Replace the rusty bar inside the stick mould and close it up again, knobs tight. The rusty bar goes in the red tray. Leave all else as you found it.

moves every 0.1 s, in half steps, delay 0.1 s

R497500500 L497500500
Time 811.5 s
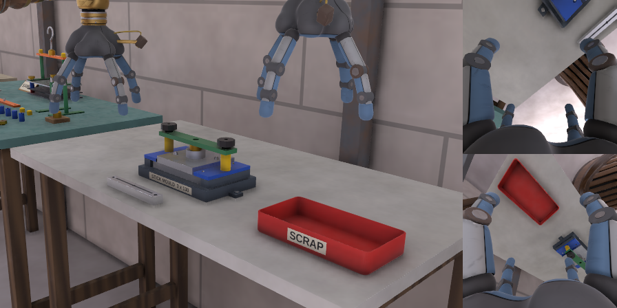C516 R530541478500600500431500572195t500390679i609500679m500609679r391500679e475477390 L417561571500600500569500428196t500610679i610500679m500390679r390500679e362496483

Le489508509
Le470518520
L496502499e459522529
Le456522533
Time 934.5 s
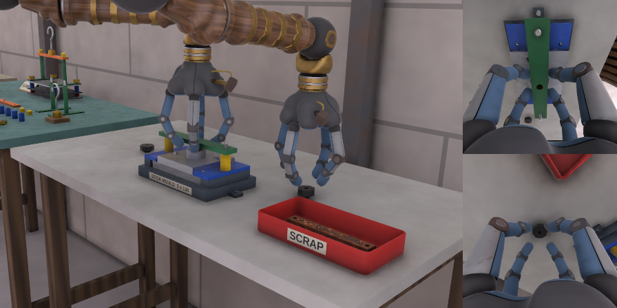C516 R538588521500600500426500568051t500465678i536500678m500536679r464500679e462493454 L478577543499600502496502400056t500538678i538497678m503463677r463502677e375495543

L497472500t500504501i505502501r495499501
L496464502t500498501i498501501m499502501r501499501
L489460515500496500500t500496500i496500500r503499501
L479462532500492500500t500495500i495500500m500504501r504499501
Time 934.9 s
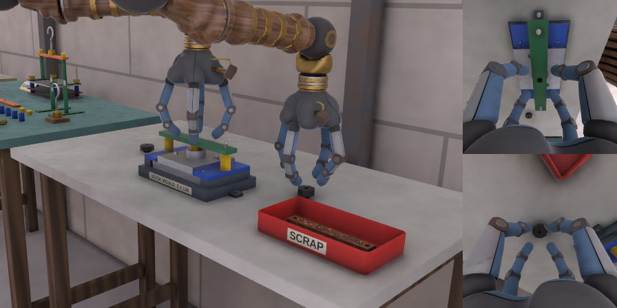C516 R538588521500600500426500568051t500465678i536500678m500536679r464500679e462493454 L478570544499600502496502400066t500543679i543500679m500457679r457500679e374495543

L466470554500488500500t500495500i494500500m500505500r505500500
L453480575500482500500t500495500i495500500m500505500r505500500
R497500500 L447492583500480500500t500497499i496500498m500505498r505500498
L446498584500480500500t500492497i488500496m500512496r512500496
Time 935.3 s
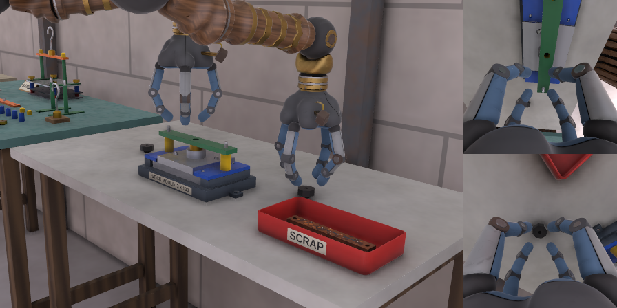C516 R538588521500600500426500568051t500465678i536500678m500536679r464500679e462493454 L470564557500600501508501400054t500537679i537500679m500463679r462500679e368498544

L446502584500478500500t500498499i497500499m500503499r503500499
L447506583500478500500t500495498i492500497m500508497r508500497
L447510583500478500500t500504502i505500502m500495502r495500502
L447516583502478501500
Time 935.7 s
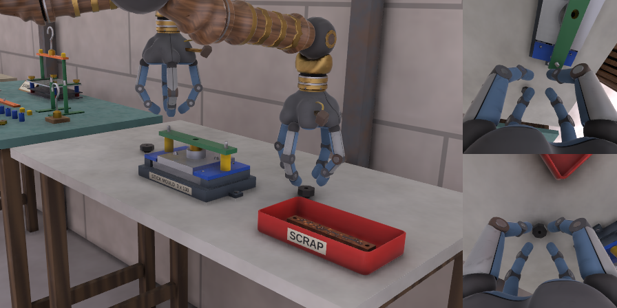C516 R538588521500600500426500568051t500465678i536500678m500536679r464500679e462493454 L459564576500600500524500403041t500532677i529500676m500471676r470500676e360500545

L450522582502480501500t500504502r494500503
L451530581500480500500i503500501m500497501e483500520
L453542575500478500500
L456554567500478500500
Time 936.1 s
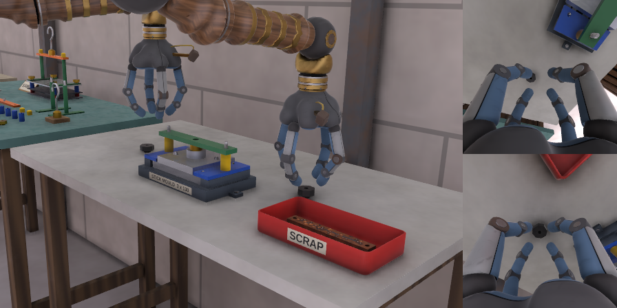C516 R538588521500600500426500568051t500465678i536500678m500536679r464500679e462493454 L448570595500600500540500408052t500536679i535500678m500465678r464500679e355501547

L466566550500480500500
L477570535503482500500
L487558518503486500500
L494540505501490498500
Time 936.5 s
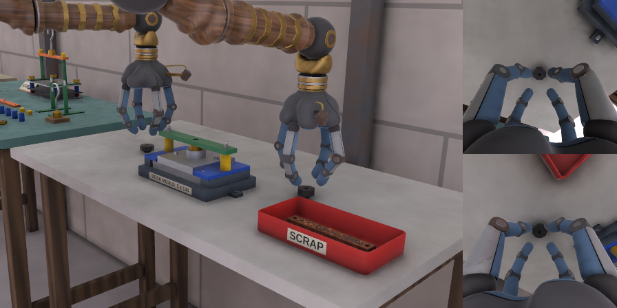C516 R538588521500600500426500568051t500465678i536500678m500536679r464500679e462493454 L441585605499600500553500415052t500536679i535500678m500464679r464500679e354501550

L498520499
hold
hold
hold
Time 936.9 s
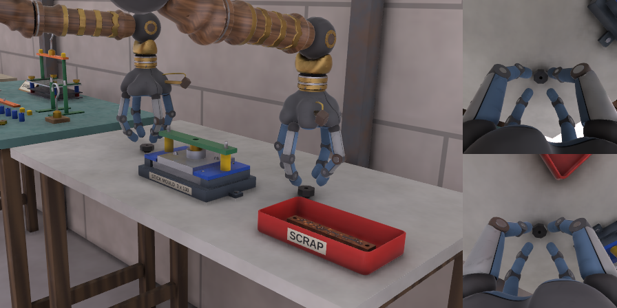C516 R538588521500600500426500568051t500465678i536500678m500536679r464500679e462493454 L441588605500600500555500417052t500536679i535500678m500464679r464500679e355500550

hold
R500516500500506500500 L497502498500508500500
R500532500500510500500 L498502496500516500500
R499534502501508498500 L498504496500518500500
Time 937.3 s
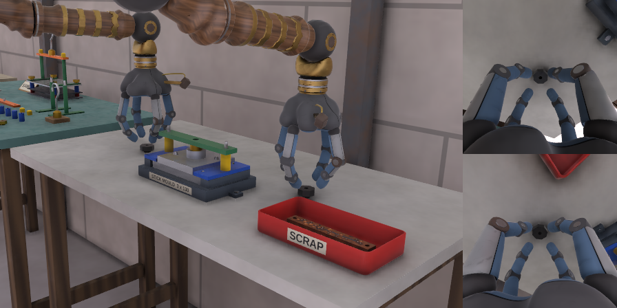C516 R538591521500600500428500570051t500465678i536500678m500536679r464500679e462493455 L441588605500600500552500414052t500536679i535500678m500464679r464500679e354500550

R497528500t500502500i498500500m500498500r502500500 L498506499502516501500
R498516499500500500500t500507500i493500500m500492500r508500500 L497518498502510501500
R498506499t500511500i489500500m500488500r511500500 L498528499
Rt500511500i489500500m500488500r512500500 L498530499
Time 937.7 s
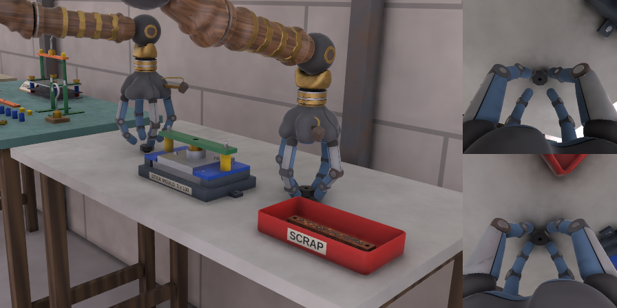C516 R538596522500600500430500571042t500469678i532500679m500531679r469500679e464492457 L441591605499600500543501410052t500536679i535500678m500464679r464500679e355500550

Rt500511500i488500500m500487500r512500500 L498524499t500497500i498500500m500502500r503500500
R498500499t500500499i497500499m500498498r503500499 L498516499t500492500i493500500m500508500r509500500
Rt500507495i489500493m500487492r511500493 Lt500488500i489500500m500511500r512500500
Rt500515490i478500486m500476485r522500486 L498502499t500488500i489500500m500512500r513500500
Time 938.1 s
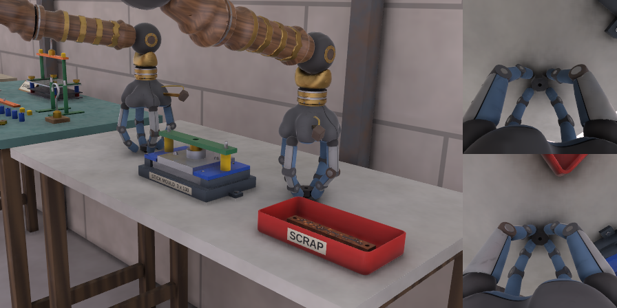C516 R538596522500600500430500571032t500474680i526500680m500526680r475500680e464492457 L441596605499600500543501410042t500531679i532500679m500469679r469500679e356500551

R498498499t500520488i472501482m500471482r528500482 Lt500488500i488500500m500512500r513500499
R498488499i473501484r527500484 Lt500499499i499500499m500502499r503500498
R498480499500498500500t500518490m499472483 Lt500492494i488500493m500513492r513500492
R497466500500488500500r526499484 Lt500484489i478500486m500524485r523500485
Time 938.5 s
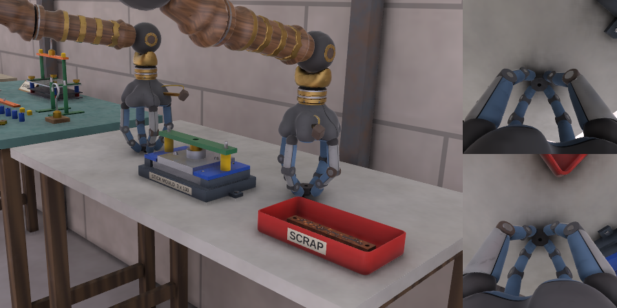C516 R538594521500600500430500571029t500476678i525500678m501525678r476500678e463492456 L441596605499600501543501410032t500525680i526500680m500473680r475500680e356500551

R494450501500478500500 Lt500479488i471500483m499529482r529500482
R483432500500464500500 L498490499t500480489i472500483
R473418500500452500500 L498478499t500481489
R453416503500446500500 L497464498500496500500
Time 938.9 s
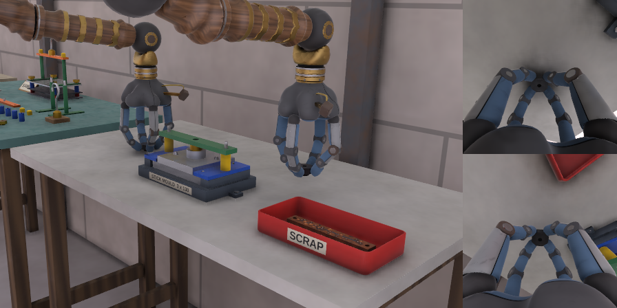C516 R536582522501600500416500555029t500476678i525500678m500525678r476500678e460495453 L441595605499600500543501410029t500523678i525500678m501475678r477500679e355500551

R436424506499446502500 L499448494500490500500i473499484
R421442507497446500500 L506428485498486499500
R410456508499446502500 L514414471498482499500
R403470508499446502500 L521416451500480500500
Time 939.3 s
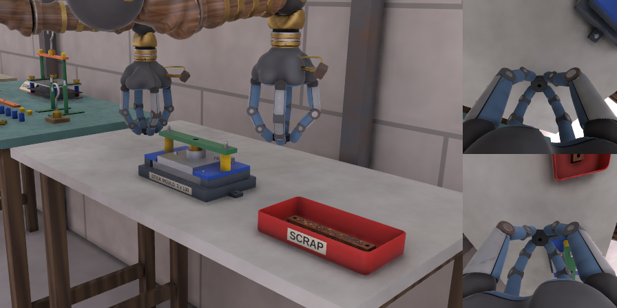C516 R521566523501600500401501516029t500476678i525500678m500525678r476500678e451499447 L442581603500600500551500414029t500523678i525500678m501475678r476500679e353501548

R400482509499446502500 L528428434499480502500
R404494509499446502500 L535442421499480502500
R415502508499448502500 L539456412499480502500
R442514505499460502500 L541472406500480500500
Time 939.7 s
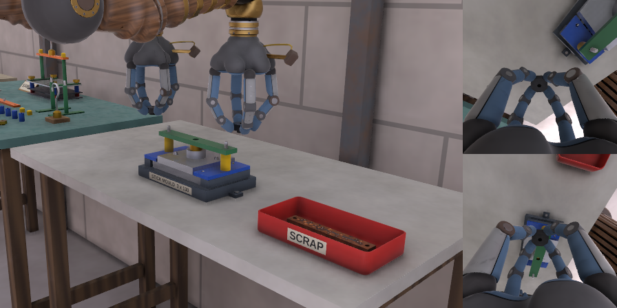C516 R501563526501600500403501475029t500476678i525500678m500525678r476500678e437504444 L449566588500600500564500423029t500523678i525500678m501475678r476500679e354502544

R469522502500472500500 L542484405500480500500r527501483
R488518499500484500500 L540494408499480502500
L537500418498482499500e518496496
L526512444498486499500
